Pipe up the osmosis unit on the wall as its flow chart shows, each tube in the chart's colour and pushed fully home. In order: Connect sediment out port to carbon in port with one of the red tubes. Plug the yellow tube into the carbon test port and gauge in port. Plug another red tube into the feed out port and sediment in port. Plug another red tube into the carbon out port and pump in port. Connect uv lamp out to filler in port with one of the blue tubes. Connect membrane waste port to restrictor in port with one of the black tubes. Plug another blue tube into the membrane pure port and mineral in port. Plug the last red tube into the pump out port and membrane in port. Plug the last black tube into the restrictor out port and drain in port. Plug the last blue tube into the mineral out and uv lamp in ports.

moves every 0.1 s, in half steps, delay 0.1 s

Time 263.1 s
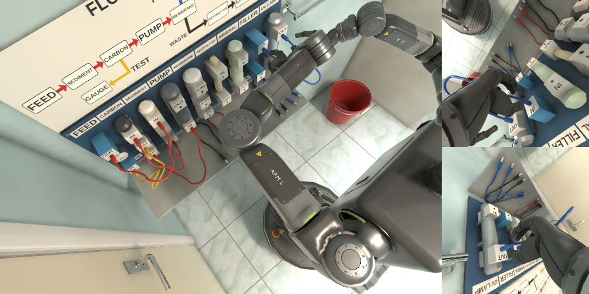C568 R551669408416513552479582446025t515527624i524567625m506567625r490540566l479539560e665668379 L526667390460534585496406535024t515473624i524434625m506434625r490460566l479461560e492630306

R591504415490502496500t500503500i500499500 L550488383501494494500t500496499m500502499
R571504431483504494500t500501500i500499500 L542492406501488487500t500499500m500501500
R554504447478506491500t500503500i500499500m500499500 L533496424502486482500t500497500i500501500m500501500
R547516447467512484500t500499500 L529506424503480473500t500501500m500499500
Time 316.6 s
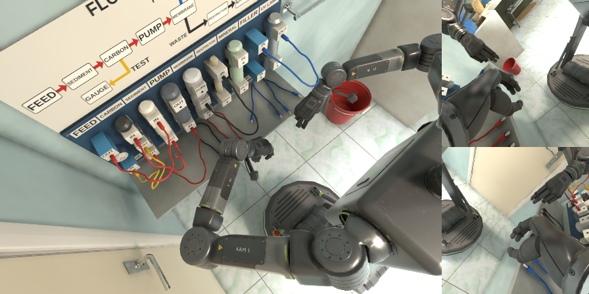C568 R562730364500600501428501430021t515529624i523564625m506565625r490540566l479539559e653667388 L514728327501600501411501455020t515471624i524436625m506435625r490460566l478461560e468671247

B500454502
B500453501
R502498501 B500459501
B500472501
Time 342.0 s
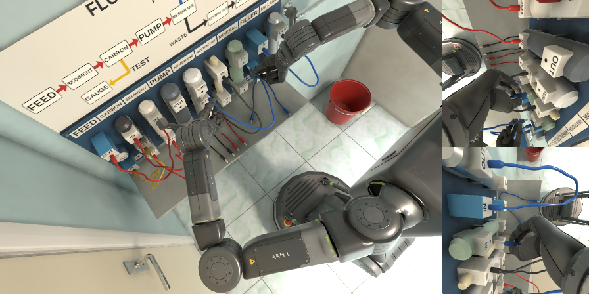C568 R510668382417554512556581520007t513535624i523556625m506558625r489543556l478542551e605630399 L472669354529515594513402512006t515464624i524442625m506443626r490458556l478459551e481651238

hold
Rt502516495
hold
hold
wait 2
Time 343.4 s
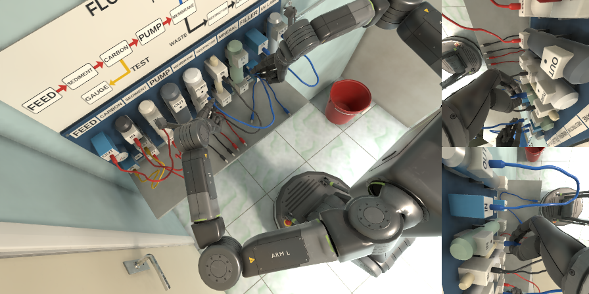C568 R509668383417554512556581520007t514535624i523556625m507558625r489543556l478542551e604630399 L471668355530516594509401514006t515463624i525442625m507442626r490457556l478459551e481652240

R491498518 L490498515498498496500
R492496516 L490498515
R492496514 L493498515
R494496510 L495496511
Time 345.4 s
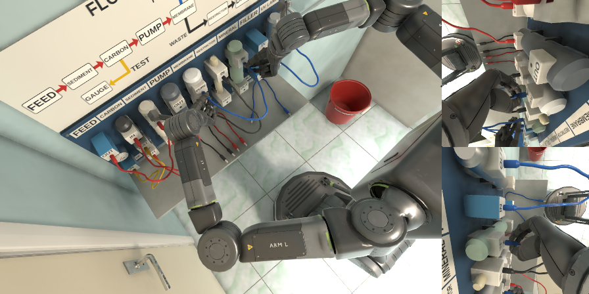C568 R504668389417554512555581520006t514536623i523556625m505558625r489543556l478542551e602630398 L467668360530517594506401516005t514463624i524442626m507442626r490457556l478459551e480653249

hold
R496500510t505527488i497483492m500484492 L495496511t505469485i497517493m498517491
R499500506i497484493m500485492r500500501 L497498508t506462480i496521491m498520489
R501498503t501510497i498495498m501495498r500500501 L501498506t505472486i497515493m501514492r500501502l500500501
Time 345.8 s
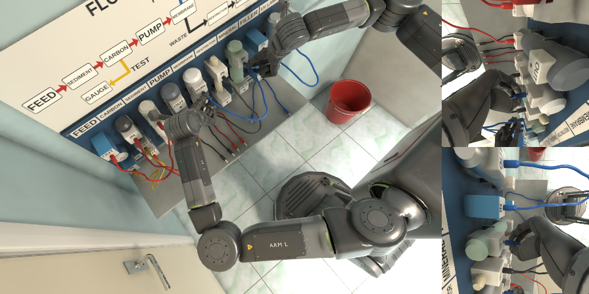C568 R504668389417554513555581520005t514537623i525555625m505558625r489543556l478542551e602630398 L467668361529517594506401516004t514462624i524442626m502444625r490457556l478459551e480652249

R504498498502504501500t500499500i499502501m501501500r500500499 L503498502500498500500t503493497i499503498m503503497r500501504l500501503
R504498490503518502500t500499500i499503501m500502500r500500499 L506496501498488499500t501507500i500495499m501493499r500502505l500501505
R503502483510538504500t500498500i500503500m500502500 L510496499492474497500t500510501i499494500m500492500l500501504
R505504473516562508500t500498500i500503500m500502500 L518496494487456494500t500510501i499494500m501492500r500500502
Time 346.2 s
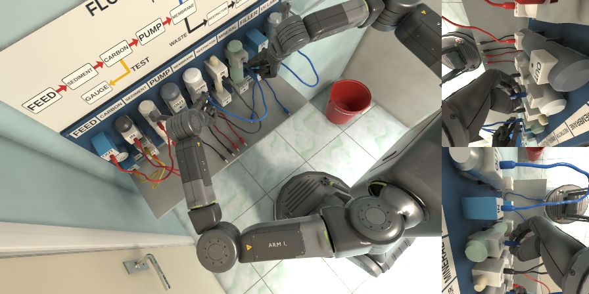C568 R505668389417553519556581517010t514534624i524558626m505560625r490542556l478542551e602630397 L467668361525517595504401517011t515465623i524439625m506439625r490459561l478460555e480652247

R508504465520578513500t502509498i499495498m501496498r500498510l501497509 L525494490484440492500t500506501i499497501m500496501r500500502l500500502
R507502467520574517500t505531487i497483494m500485493r500498508l501498507 L529494487485428490500t500501500m500499500r500500502
R505502477518558516500t509547470i495473487m499476486r500500503l501500503 L528494489487426490500t500496500i500502500m500502500r500501504l501501503
R505502489511534509500t507539474i496478489m499481489r500500497l501501498 L524496496493438493500t500494500i500506500m500505500
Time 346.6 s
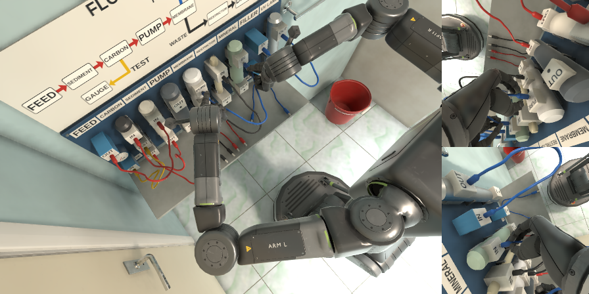C568 R505668385434539563552585502000t515541622i523554624m506554622r490541563l479540557e589628387 L469668359483527595489404526021t515471624i523435626m506434625r490459564l478460558e479649247

R506502494t506535479i496481491m499486492r500500497 L517496499496456495500t500495500i501506500
R508500495499504502500t505531483i497484493m499489495r500501497l500500498 L513498499499476497500t500495500i500506500m500505500
Rt504527486i497485494m498490496r500501498 L508498498499490497500t500496500i500507500m500505500
R506500499t503524489i497488495m497491496r500501499l500501499 Lt500496500i500507500m500505500
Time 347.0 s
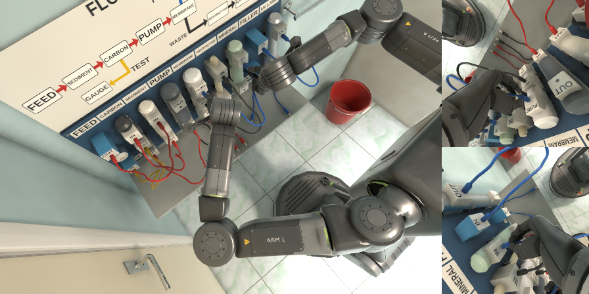C568 R505668384437536569550586500000t515542622i524551624m506553623r490542559l479540554e588628385 L470668358465529589481405524008t515465624i524442626m506441625r490460566l479461560e479648250

Rt503519492i497492497m500493497 Lt500496500i500507499m500505500
R502500501t503514495i498494498m501496499r500500501l500500501 L502496501t500501500i500507499m500505500
R500498507t502509497i498497499m501498499r500499502 Lt500501500i500507499m500505500
R499498509t501504499i499499500m500500501l500499502 L499496506i499501500m500506500
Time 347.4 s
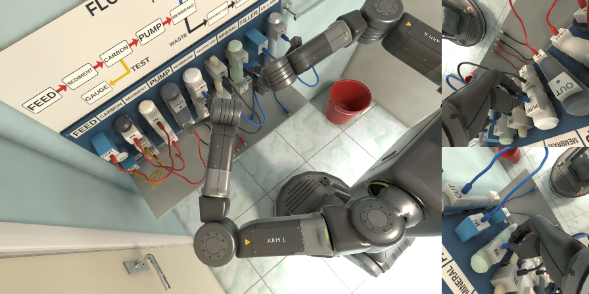C568 R505668384437537569550586500000t515541623i524551624m506553623r490542559l479540554e588628385 L470668358465530589481405524002t515464625i524448626m506445626r490460566l479461560e479648250

R499498513r500500502l500499502 L496498510m500506500
R500498512r500500502 L494498510i499499500m500507499
L491498511t501490497i499506498m500505497r500500499l500500499
Lr500500498
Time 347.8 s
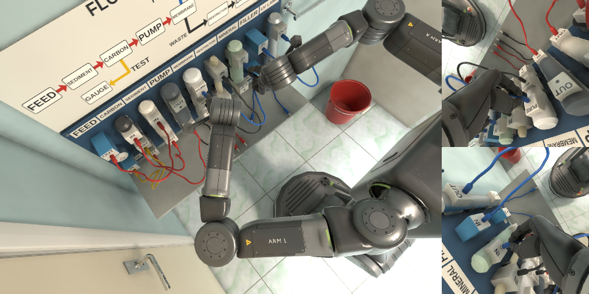C568 R506668385437537568551586500000t514542623i524552625m506555625r490541562l478539556e588628386 L470668358465530589481405525000t514464625i524449626m507449627r490460566l479461560e479648251

R498500511 Ll500500498
hold
Lr500500499
hold
hold
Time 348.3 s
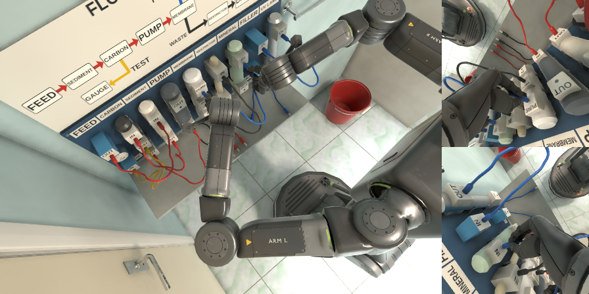C568 R506668385437537568551586500000t514542623i524552625m506555625r490541562l478539556e588628386 L470668358465530589481405524000t514463624i524450626m507448626r490460564l478461558e479648251

R497498512 L492498509
R498496515 L489498510
R493494522500500500500 L483498515
R488494530 L480498521
R482496536 L475498529
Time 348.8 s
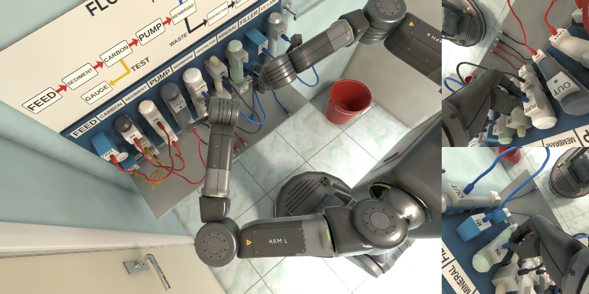C568 R506667385437537568551586500000t514542623i524552625m506555625r490541562l478539556e588628386 L469668358465530589481405525000t514463624i524450626m507448626r490460564l478461558e479648252

R476500542 L472498534
R474502545 L469500538
R473504547t501504499i498495498m500496498l501500501 L469502538t502492498i497507497m499508496r500500499
R476504546 Lt503491498i497508497m499510496l501499499
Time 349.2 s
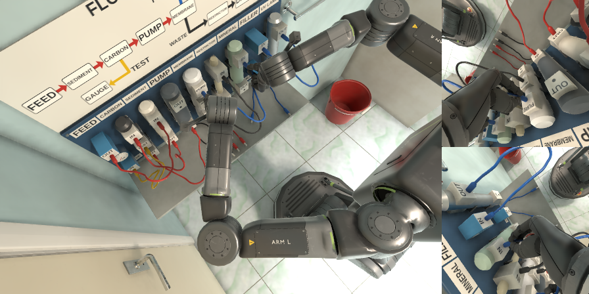C568 R505666386437538568551586500000t515544622i524554626m505557625r490541563l478539556e587628385 L468668359465530589481405525000t513460623i525448626m507445627r490460564l478461558e479649255

Rt501501500i498495498m501496498
Lt504490497i497510497m499511495r500500499
L475502529t504489496i496511496
hold
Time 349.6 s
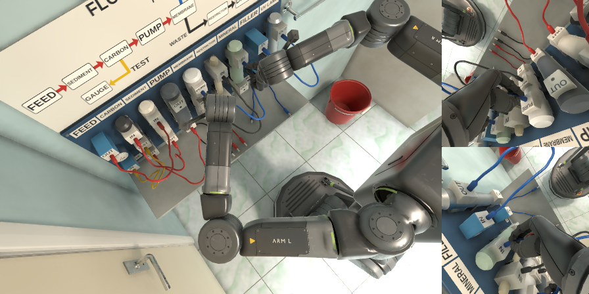C568 R504667387437538568551586499000t515545622i524556626m505558625r490541563l479539557e587628385 L468668360466531589481405525000t512459623i525449626m506445627r490459563l479460557e479649255

R485502531 L480502525t504487495i496510496m499513494r500500499l500500499
R491500522 L488500519
R497500512 L495500511t505485494i496511495m499514493
R502498501 L502498504t505490497i498508497m500511495r500500499
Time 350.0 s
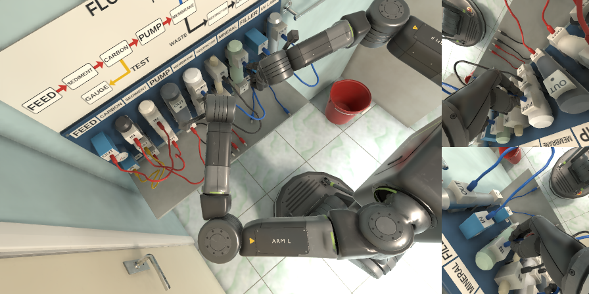C568 R504667387437538568551586499000t515545622i525556626m506558625r490541563l479539557e587628385 L468668360465531589481405525000t512459623i524450626m506445627r490459563l479460556e479649255

R504498498t501499500i499496499m500497499r500499501 L505498503t505492498i499505498m501508496
R504496498t500493501i499502500m500502500l500500501 L505498503t504501500i500495501m501500498r500500501l500500501
R503496499t500486502i501509500m500507500r500500502l500500502 Lt503510501i501485501m500492498r500500502l500501503
Rt500485502i501511500m501509500r500500502 Lt503513501i501483501m500489498
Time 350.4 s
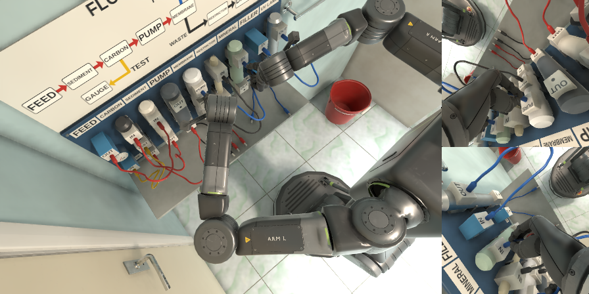C568 R504667387438537569551586499000t515542623i524555626m506558625r490540564l479539557e587627385 L468668360465530589481405525000t512460623i524452625m506445627r490459562l479460556e479648252

Ri500511499m501508500r500500502l500500502 Lt502513501i502481499m500490499r500500503l500501503
Ri498508499m501507500 Lt500506501i499485499
Ri499502500m500502500r500499501 L504496500i499495500m500498500r500501502
Rm500499501l500500501 Li499501501m500501500r499501502
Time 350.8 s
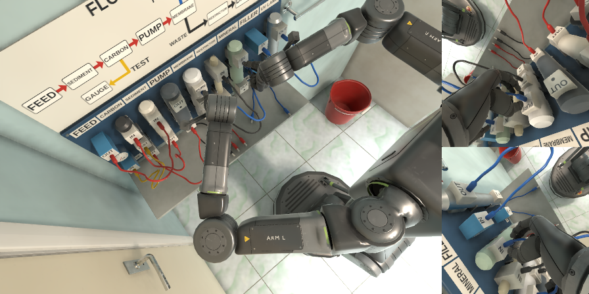C568 R504667387437537568551586500025t515528624i524568625m507568625r490541566l479539560e588627385 L468668360465530589481405524027t515474625i524431625m506433625r490459566l478461560e479648252

Ri500498501 Lt500499500
Rm500499500
hold
R506498499 L504498498r501500500
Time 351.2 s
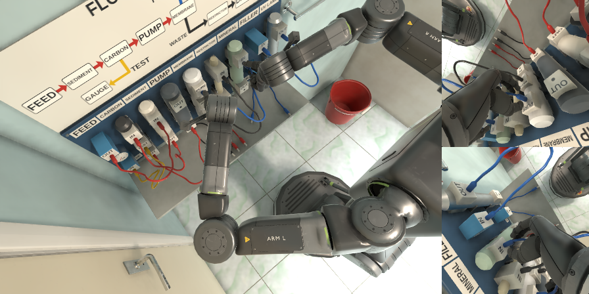C568 R504667387437537568551586500024t515527625i524567626m507566626r490540567l479539560e588627385 L468668360465530589481405524024t515473625i524433626m506434625r489460567l478461560e479648252

R521494489 L510496480r501500499
R544490471r500500499 L518496452
R572484446e521480515 L533492417e510484416
R598480419l500500499e526452511 L549490384500498500500
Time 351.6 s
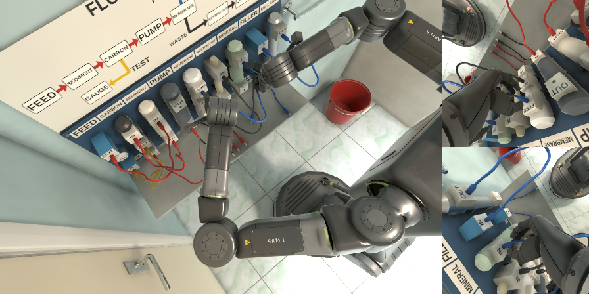C568 R509666384437537568551586500024t515527625i524566626m507567625r490540566l479539560e590625388 L470668355465530589481405524024t515473625i524433626m506434625r490460567l478461560e480647244

R612478405496506507500t500503500i500498500m500499500e527430503 L562490367500494493500t500498500i500502500m500501500
R615482400487514513500t501508498i500495499m500496499r500500499l500500498e524428496 L570492365501486479500
R608500407476528523500t500503500i500498500m500499500r500501500l501500500e517460499 L574508381498474461500
R593522419465540533500t500499500i500501500m500499500e511500509 L577532404496462443500
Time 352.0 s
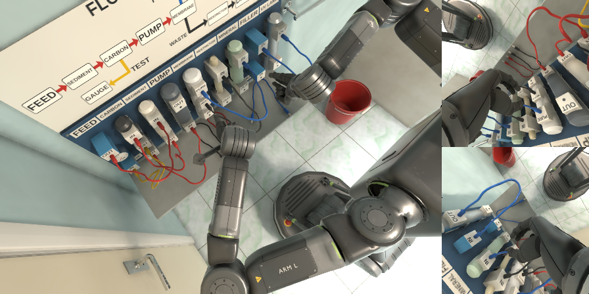C568 R529663366438537569545589494017t516532624i524563625m507564625r490540566l479539559e595614388 L481666330462532587472407522021t515471625i524435626m506435625r490460567l478461560e487642220

R575552441453552541500r500500501l500500501 L579564434491448428500
R556578464441562546500i500501500 L577594461485438418500
R538600488431572546500e539618555 L571620488477432412500
R525618506423580544500 L566636508469428410500
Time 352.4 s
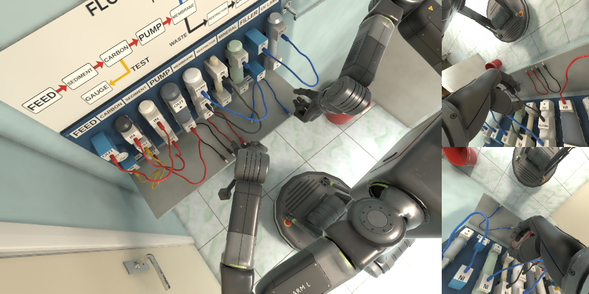C568 R543673355453545576512589455020t515530624i524565625m507564625r490540566l479539560e600626395 L495681317455557569428431510020t515471625i524435626m506435625r490460567l478461560e489643215

R517628515419584539500 L563642520461428415500
R513634517414586531500 L562642525455430420500
R514632516414582521500 L560630521453436428500
R515628517413578514500e625632512 L555616518454442438500
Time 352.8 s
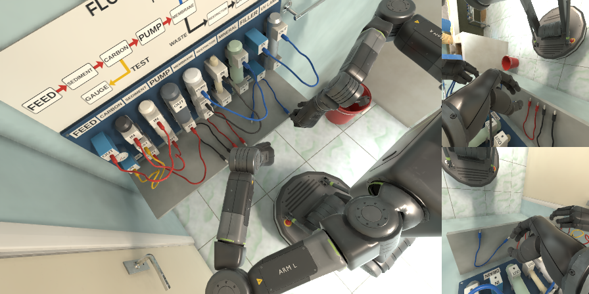C568 R546699357478575563459551425020t515529624i524565625m507564625r490540567l479539560e618656404 L507709319473591532404478480020t515471625i524435626m506435625r490460567l478461560e485654229

R517616515418572507500e619608499 L544594513459454453500e493548557
R515602514425564503500e603586489 L534570510469468467500
R513586513436552497500 L522542507479480480500
R510568511448540496500 L511518502
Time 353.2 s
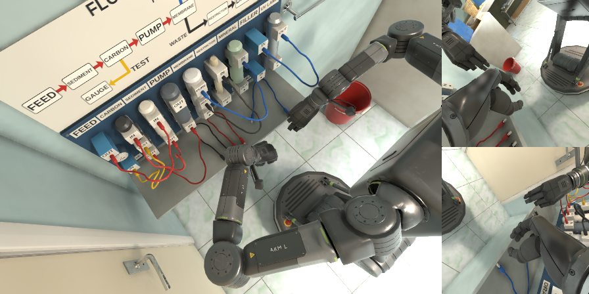C568 R550722358496598522424511436020t515529624i524565625m507564625r490540567l479539560e638673403 L516727321497600503410499456020t515471625i524435626m506435625r490460567l478461560e484662238

R507546507464526497500 L504504500497498498500
R505524503480514497500 L501498498
R503508499
hold
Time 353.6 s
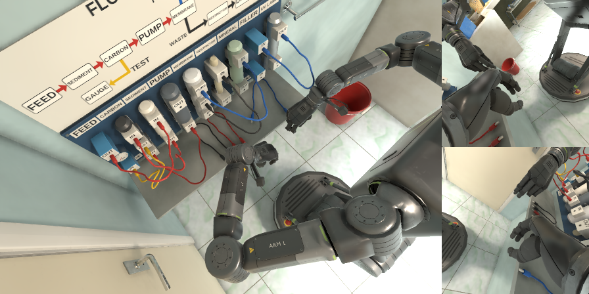C568 R551730358500600500415501448020t515529624i524565625m507564625r490540567l479539560e643678401 L517728321500600499411500454020t515471625i524435626m506435625r490460567l478461560e484663239

R501498498500500500500
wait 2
R502498501
hold
B500504500
B500515499
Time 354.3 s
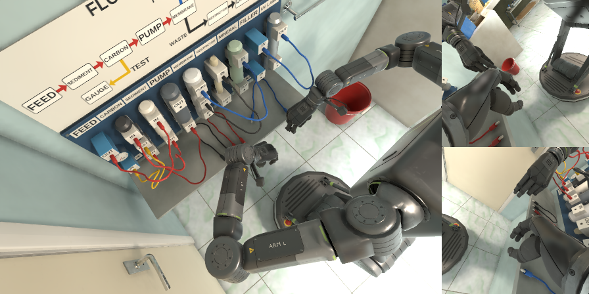C568 R551730358501600500415501448020t515529624i524565625m507564625r490540567l479539560e642678401 L516728321500600500411500454020t515471625i524435626m506435625r490460567l478461560e484663239

B499530498
B499542497
B499547497
B500545498
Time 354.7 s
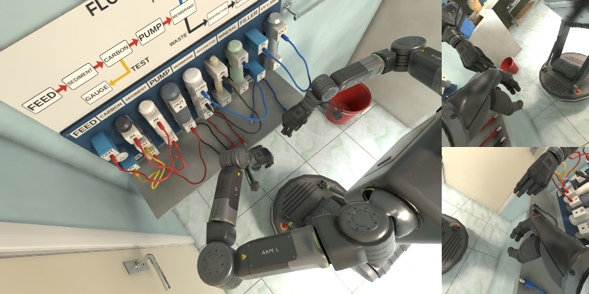C568 R542730350500600500414500448020t515529624i524565625m507564625r490540567l479539560e631678390 L507728313499600499411499455020t515471625i524435626m506435625r490460567l478461560e472662229

B500535498
B500520499
hold
hold
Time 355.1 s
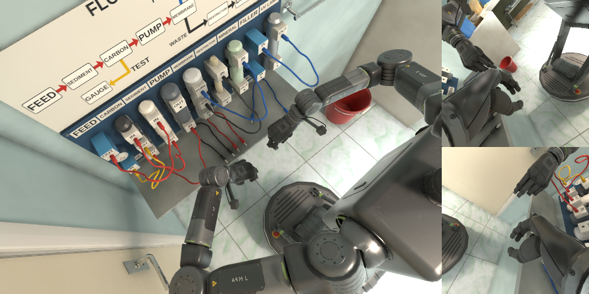C568 R531730341501600501414501449020t515529624i524565625m507564625r490540567l479539560e625678384 L496729304500600500411500455020t515471625i524435626m506435625r490460567l478461560e464663224

hold
hold
hold
hold
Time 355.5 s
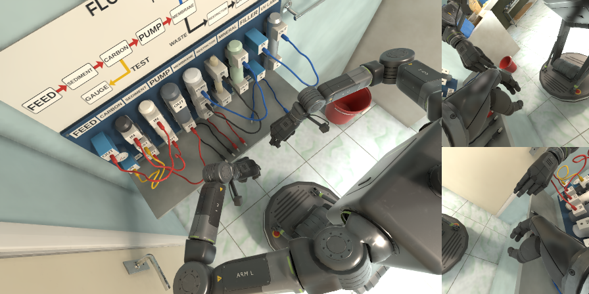C568 R533730343500600500414500449020t515529624i524565625m507564625r490540567l479539560e625678384 L498728306499600499410499455020t515471625i524435626m506435625r490460567l478461560e464663224

hold
hold
hold
hold
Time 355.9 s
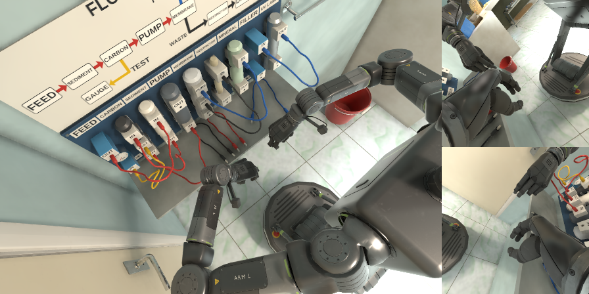C568 R532730342501600500414501449020t515529624i524565625m507564625r490540567l479539560e624678384 L497728305500600500411500455020t515471625i524435626m506435625r490460567l478461560e464663223

hold
R493500512
R481502531
R466506559
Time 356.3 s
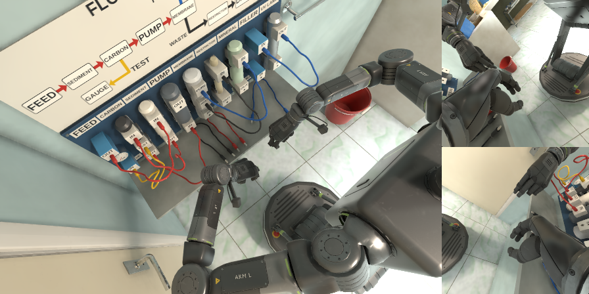C568 R532730344501600500414501449020t515529624i524565625m507564625r490540567l479539560e624678384 L498728305500600500411500455020t515471625i524435626m506435625r490460567l478461560e464663223

R454508577502502501500
R441510598504508505500
R432508606507514507500
R430508607511520509500e456492499
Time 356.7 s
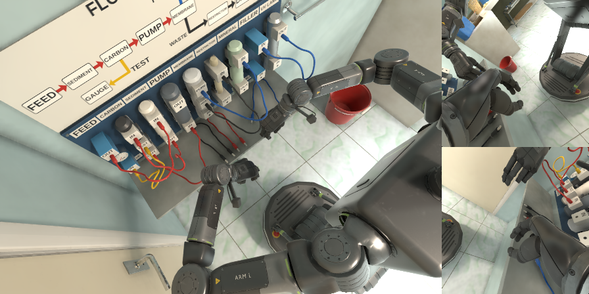C568 R522732359499600502413500451020t515529624i524565625m507564625r490540567l479539560e618677384 L498728305500600500411500455020t515471625i524435626m506435625r490460567l478461560e464663223

R430504600510522511500
R439500587511522512500
R451498571510518511500
R470498545507512507500
